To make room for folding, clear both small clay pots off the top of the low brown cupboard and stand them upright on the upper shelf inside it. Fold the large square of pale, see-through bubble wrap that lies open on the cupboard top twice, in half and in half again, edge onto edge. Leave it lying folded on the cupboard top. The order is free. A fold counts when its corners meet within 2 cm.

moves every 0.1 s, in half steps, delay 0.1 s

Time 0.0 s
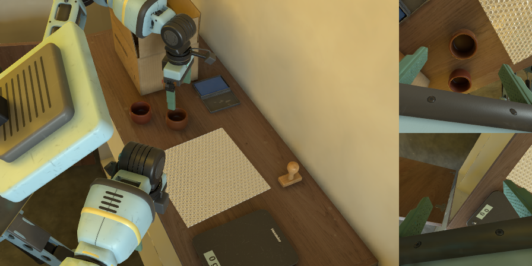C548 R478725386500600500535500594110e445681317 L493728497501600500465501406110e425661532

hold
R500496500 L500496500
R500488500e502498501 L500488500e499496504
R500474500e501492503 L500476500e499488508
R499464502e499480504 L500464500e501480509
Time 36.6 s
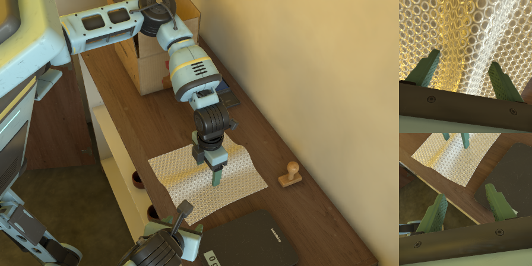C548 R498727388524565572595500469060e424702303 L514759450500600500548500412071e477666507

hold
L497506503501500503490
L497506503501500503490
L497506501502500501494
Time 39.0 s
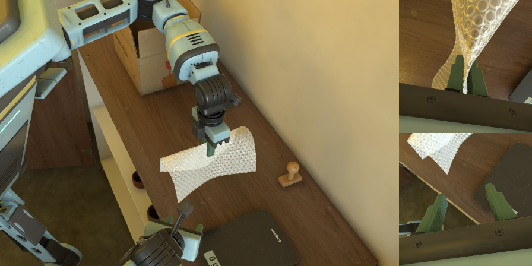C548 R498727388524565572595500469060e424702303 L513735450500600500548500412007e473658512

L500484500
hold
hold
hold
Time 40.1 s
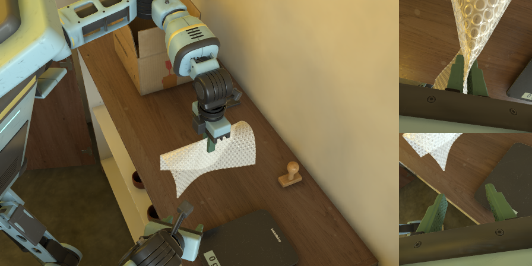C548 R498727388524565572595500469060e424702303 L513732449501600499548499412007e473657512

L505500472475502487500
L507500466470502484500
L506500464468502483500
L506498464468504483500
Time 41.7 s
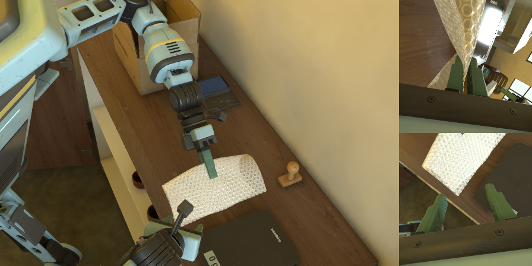C548 R498727388524565572595500469060e423701303 L515739430532563430526422443007e459670527

R509508530 L480562542516500508500
R517514556 L485550533516500508500
R523520577 L491538522513500506500
R527524591 L494522511508500502500
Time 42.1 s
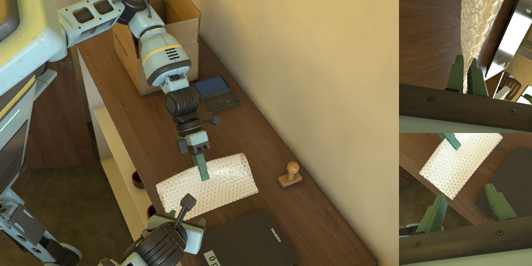C548 R500729395523565572595500469060e426702308 L511752439529572437530431435007e458672528

R530526596501502498500
R529530598
R525538590
R517556571
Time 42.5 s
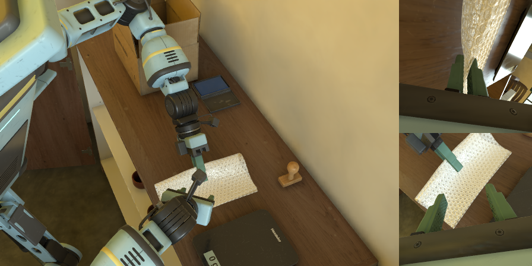C548 R506735415524564573595500468060e433703326 L510755440528574439531433432007e458673528

R508570547
R500576525
R498572514
R498556506
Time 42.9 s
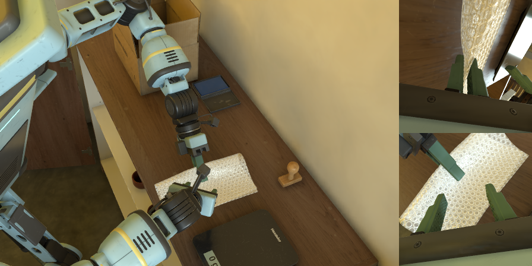C548 R508749427524564573595500469060e434707340 L510755440528574439531433432007e458673528

R499538502
R500520500
hold
hold
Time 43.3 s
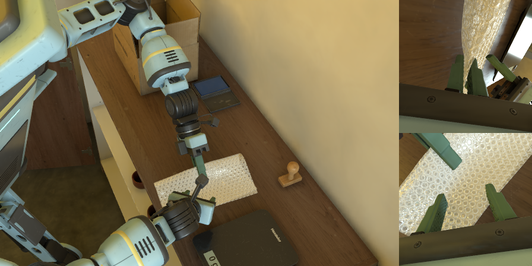C548 R507757427524564573595500468060e432710343 L510755440528574439531433432007e458673528

hold
R500506500
R501508498
R500508500
hold
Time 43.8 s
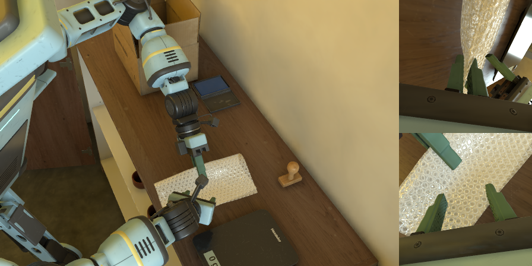C548 R507758427525564573595500468060e432710344 L510755440528574439531433432007e459673528

hold
L502500501500500500518
hold
hold
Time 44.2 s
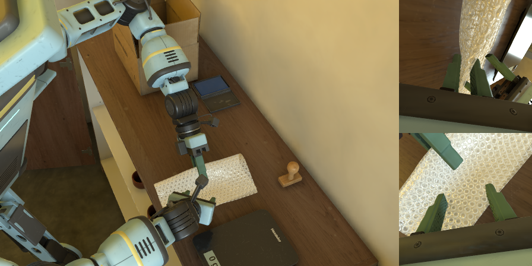C548 R508758428525564573595500468060e432710344 L510755440528574439531433432023e459673528

hold
hold
hold
L499498502
L495488509
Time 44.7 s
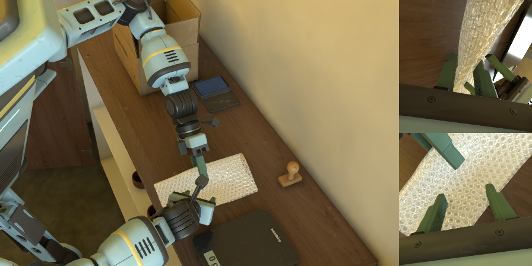C548 R508758428525564573595500468060e432710344 L510755440528574439531433432025e459673528

L491474520
L487460532501500503500
L484452537505500504500
L486458529516502508500
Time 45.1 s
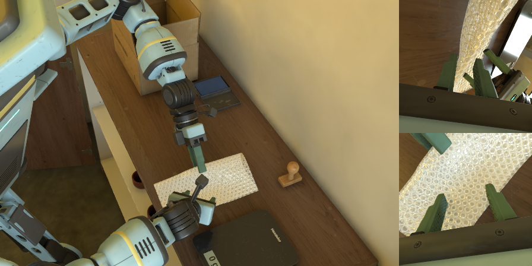C548 R508758428525564573595500468060e432710344 L508749446528575440531434432025e453671532

L492468518525502513500
R501508498 L497476510531500514500
L498478506533500515530
L496480505532506511500e535478478
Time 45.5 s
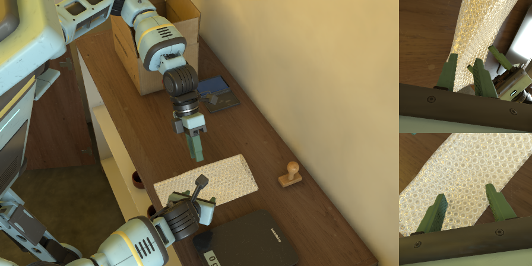C548 R508758427524564573595500468060e432710344 L506742450520587456536451421025e451668533

L495484503528514505500e533480475
L497492497520524498500
L494500492511532493500
L495502490506536489500
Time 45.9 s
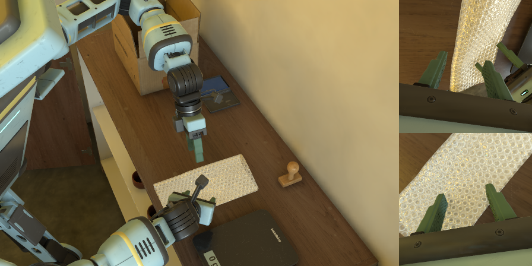C548 R508758427525564573595500468060e432711343 L505739449514594470526467409055e457665529

L494502487504536489500
L494502487504534489500
L496500488504534489500
L495500490504534489500
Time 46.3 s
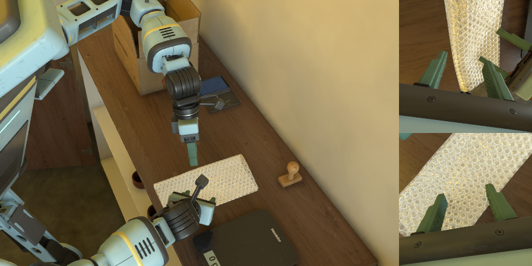C548 R508758427525564573595500468060e432711343 L503739447514594469498469405055e459665528

L495500490506534489500
L496502488506536489500
L496502488504536489500
L493502489504534489500
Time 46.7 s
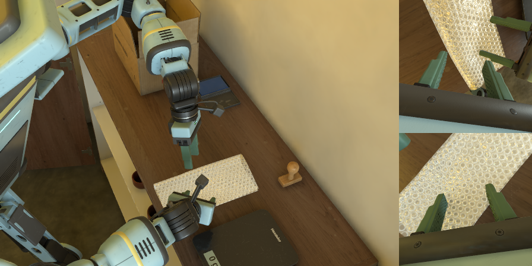C548 R508758427525564573595500468060e432711343 L502739444514594469471474408055e460665527

L493500489506534489500
L495502490506534489500e509492492
L495502490504534489500
L495500490504534489500
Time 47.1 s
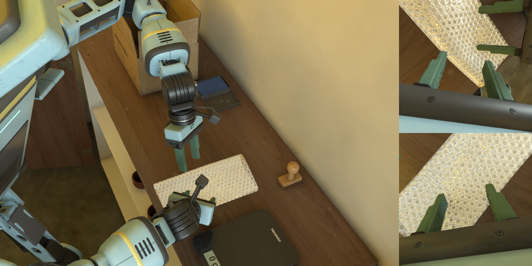C548 R508758427524564573595500468060e432711343 L501740442514594469446481418055e461664526

L495500490506536489500
L495502490506536489500
L494502487504534489500
L494502487504534489500
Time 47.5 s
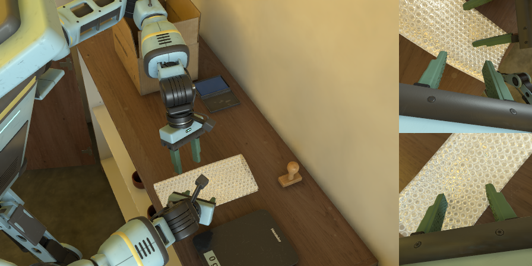C548 R508758427525564573595500468060e432711343 L499740440514594469425490434055e463664525

L495504490506534489500
L494518494506532489500
L492538499503528490500
L494564506502516494500e506516494
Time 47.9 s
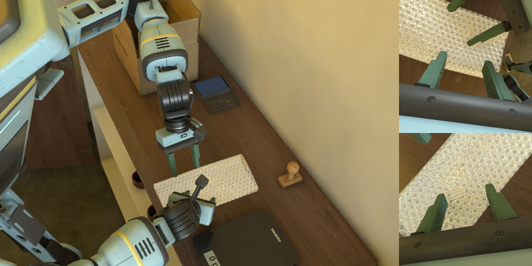C548 R508758427525564573595500468060e432711343 L498742438515594469411499454055e464665523

L494578513e509516490
L494568513
L495548509
L499522504
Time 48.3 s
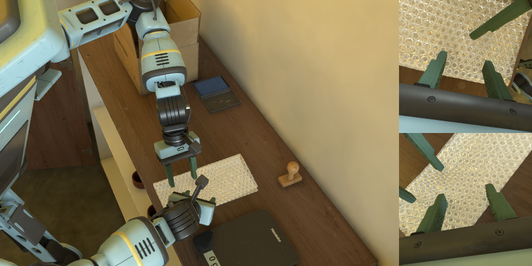C548 R508758427524564573595500468060e432711343 L496756440515594469409500458055e466668521

hold
L501506503500500500497
L501506503500500500490
L499506502
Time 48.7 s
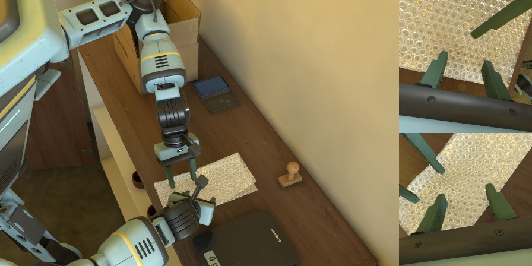C548 R508758427525564573595500468060e432711344 L497758440515594469409501458047e466669521

L499506502501500503509
hold
hold
hold
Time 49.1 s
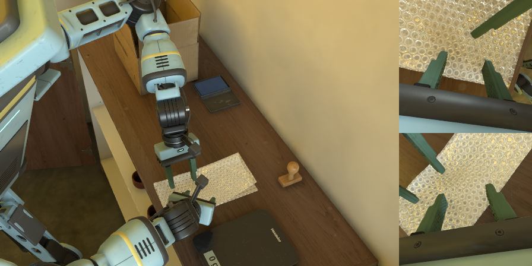C548 R507758427525564573595500468060e432711344 L496758440515594469409500459055e466669521

L500492500
L499476497
L489456490
L475452486
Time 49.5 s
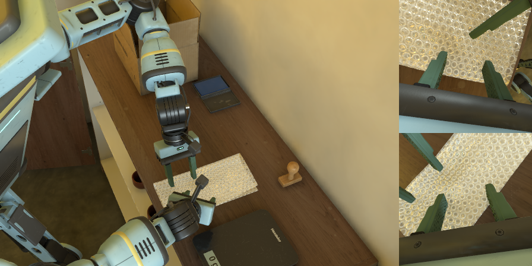C548 R508758427524564573595500468060e432711343 L496754440514594469409500459055e465668522

L467490485
L468534487
L479548493
L492538499
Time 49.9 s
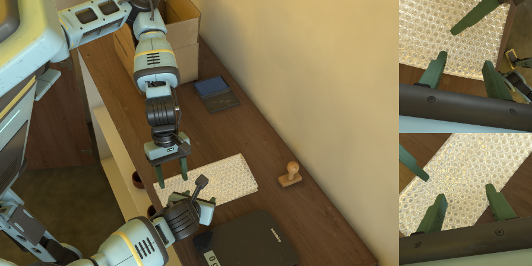C548 R508758427525564573595500468060e432711344 L489755437514594469409500459055e465669522

L499520502
hold
L500490500e500492500
L503468499e496482505
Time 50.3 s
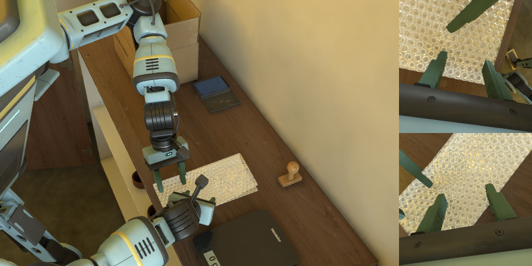C548 R508758427525564573595500468060e432711344 L489757437514594469409500458055e466671521

L505436497e490472511
L511418499
L541430509
L577456523
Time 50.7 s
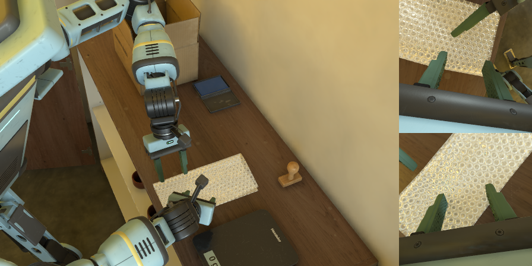C548 R507758427525564573595500468060e432711344 L491744437514594469409500459055e464666523

L598482534
L604498536
L597516538
L584534538
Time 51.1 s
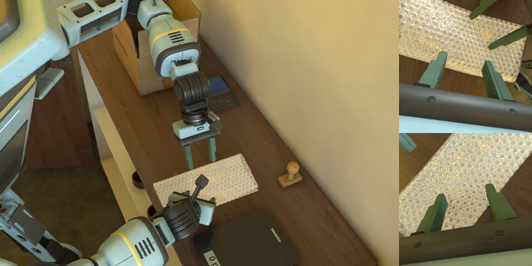C548 R508758427525564573595500468060e432711344 L511740444514594469409500459055e464664523

L549562531501500498500e516512484
L513580523e510518489
L495572515e507520492
L496550507
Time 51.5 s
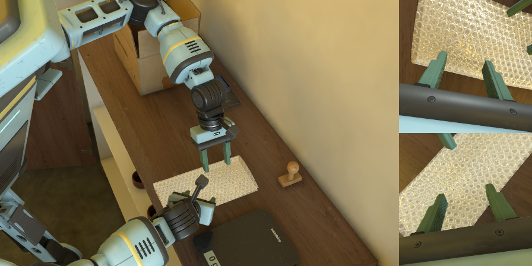C548 R508758427525564573595500468060e432711343 L520754450514594469409500459055e467667520

L499526502
L500506500
L500492500
L503476499
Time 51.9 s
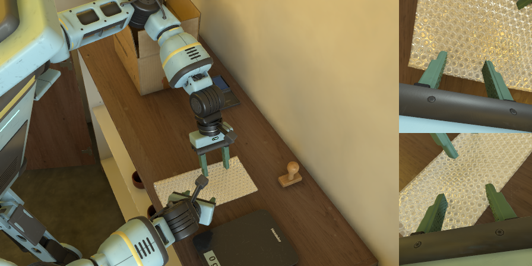C548 R508758427525564573595500468060e432710344 L519757451515594469409501459055e468668519

L516458503
L530454512
L536490518
L534534518
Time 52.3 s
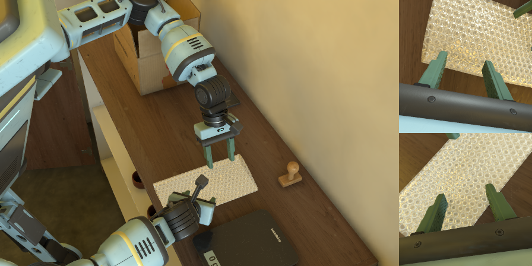C548 R508758427525564573595500468060e432711344 L524749452515594469409501459055e467667520

L520548511
L507538504
L499522502
hold
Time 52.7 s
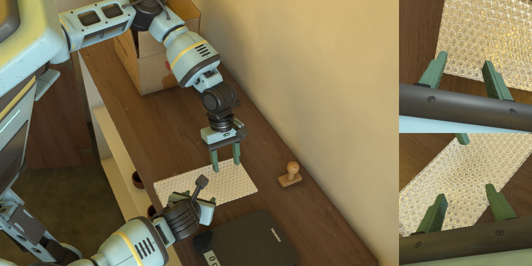C548 R508758427525564573595500468060e432711343 L527757454514594469409500459055e469670518

hold
hold
L500512500
L500514500
L499514502
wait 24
L499502502e503492497
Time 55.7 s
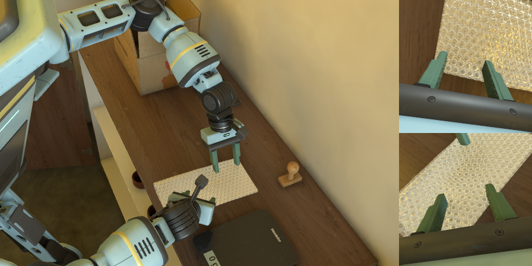C548 R507758427525564573595500468060e432711344 L527758454515594469409501459055e469670517

L499484502
L500458500
R498504499 L497434497502500501540
R498492499 L484424484510500503540
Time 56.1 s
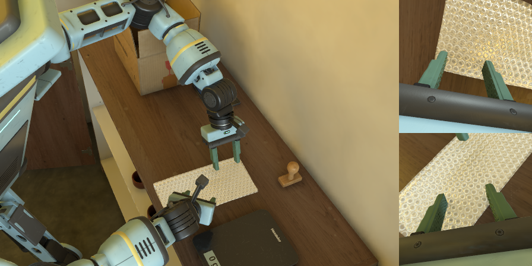C548 R508758427524564573595500468060e432711344 L527753454514594469409500459055e468668518

R499478497 L472426470516500508540
R499460491 L459444459523500512532e525462468
R497452482 L450466454527500513500
R492448466 L451478457529500514500
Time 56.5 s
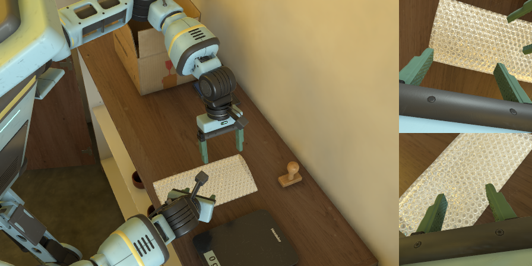C548 R507753427525564573595500468060e433709340 L521738449510597479409500458101e470661517

R488448448 L456484462525500513500
R481452429 L468486470518500508500
R477454415 L479490480513500506500
R477456410 L489496490
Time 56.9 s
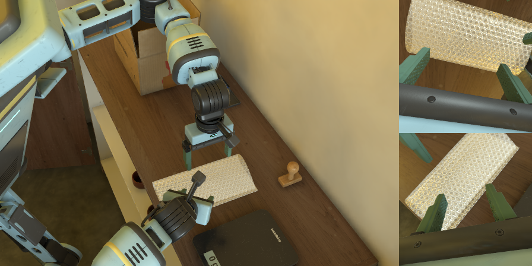C548 R505742416525564572595499468060e432706327 L512734441502600497409501458104e476656507

R479458411
R481460418
R480464426
R485474444
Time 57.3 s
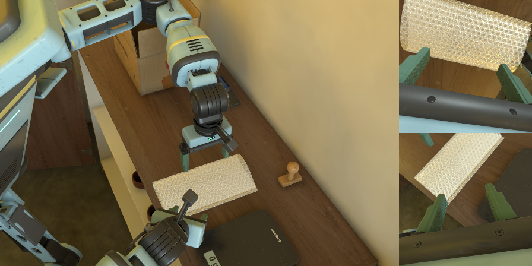C548 R500732397525564572595499468060e426704309 L511734439500600500409500458104e477656505

R491484463
R497492482
hold
hold
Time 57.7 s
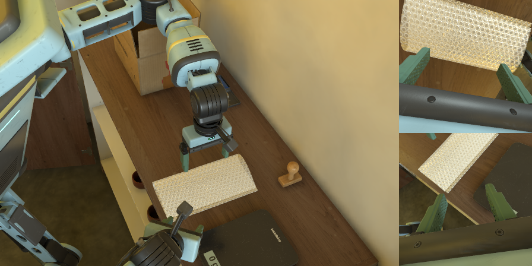C548 R498728388525564573595500468060e423702302 L511734439500600500409500458104e477656505

R499502502
hold
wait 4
L501516496
L502536492
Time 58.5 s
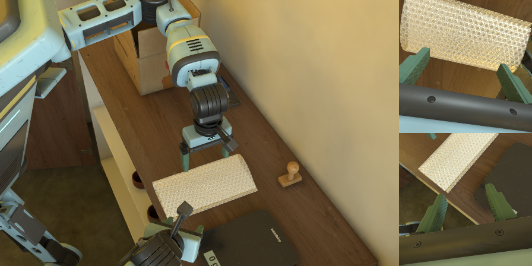C548 R498728388525564573595500468060e423702302 L511734439500600500409500458104e477656505

R500502500 L504560489
L504576487e518526470
L503580490
L502572492
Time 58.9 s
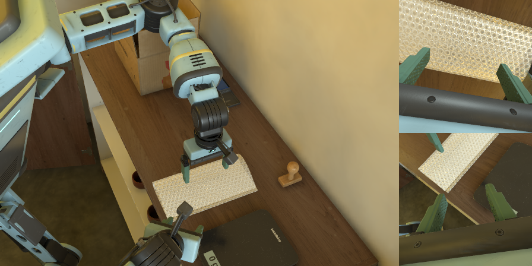C548 R498728388525564573595500468060e423702302 L511745437500600500409500458104e480660501

L501556496
L501540498
L500520500500498500500
hold
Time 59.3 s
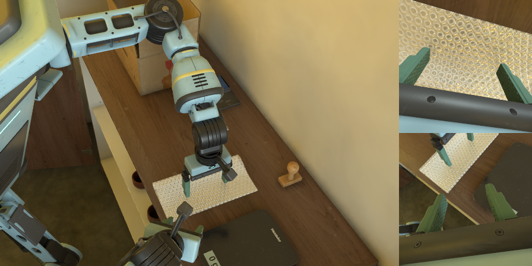C548 R498728388525564572595500468060e423702302 L512758436500600500409500458104e482666497

L499506502500500500500
hold
hold
L498504499500500500490
L500504500500500500490
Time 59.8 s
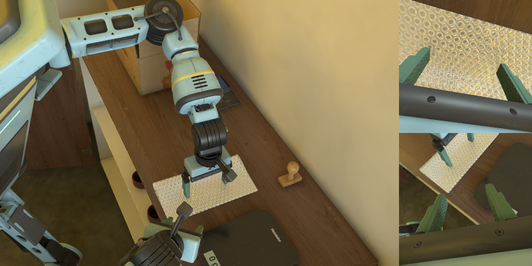C548 R498728388525564573595500468060e423702302 L512758436501600500409501458104e482666497

L499504502500500500490
L499504502
hold
L499504502502500501503
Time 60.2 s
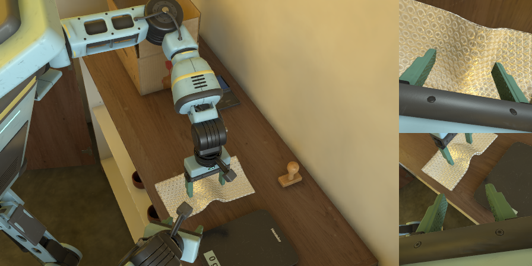C548 R498728388525564573595500468060e423702302 L512758436501600500409501458085e482666497

L499504502502500501490
L500504500500500500490
L500504500500500500490
L499504502500500500492
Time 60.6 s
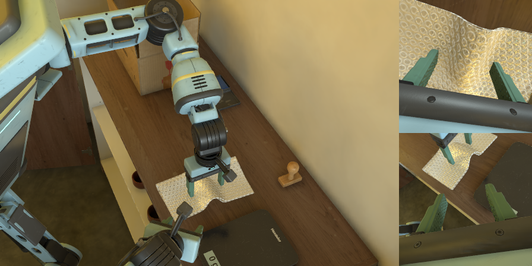C548 R498728388525564573595500468060e423702302 L512758436501600500409501458078e482666497

hold
hold
L499504502501500503490
L499504502501500503490
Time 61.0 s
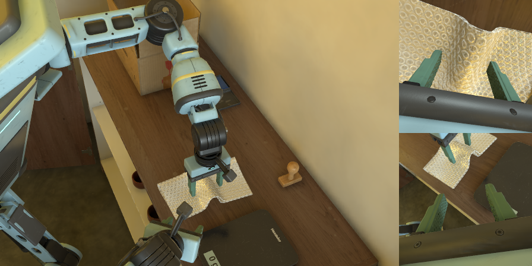C548 R498728388525564573595500468060e423702302 L512758436501600500409501457071e482666497

L500504500500500500494
hold
L499504502500500500490
L499500502500500500490
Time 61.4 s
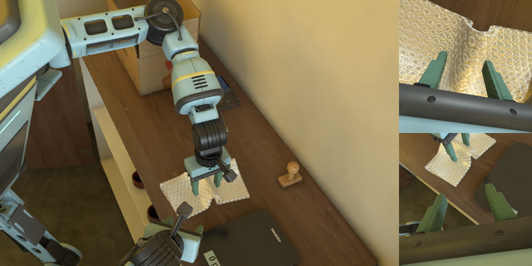C548 R498728388525564573595500468060e423702302 L512758436501600500410501457055e482666497

L499496502500500500490
L499492502500500500490
L500486500500502500490
L500484500500502500490
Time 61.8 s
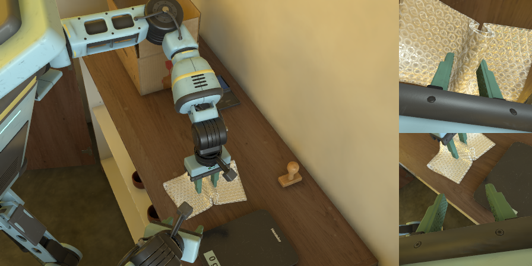C548 R498728388525564573595500468060e423702302 L512757436501600500410501457035e482666497

L500484500500500500490
L500486500500498500490e501486498
L500486500500500500492e501486496
L500486500500500500492e501492498
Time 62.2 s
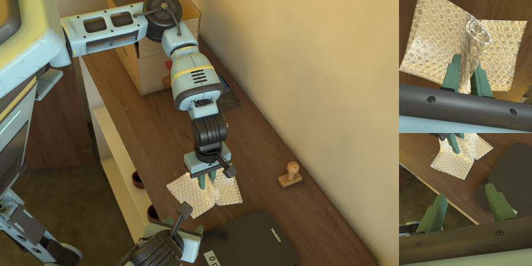C548 R498728388525564573595500468060e423702302 L512754436501600500409501458016e482664498

L500488500500500500494e499496502
L500484500500500500494
L500474500500500500494
L500456500
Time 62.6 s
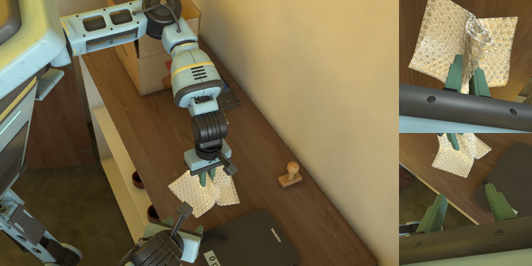C548 R498729388525564573595500468060e423702302 L512751436501600500409501458011e482662499

L500442500
L501438498
L500440500
L500452500
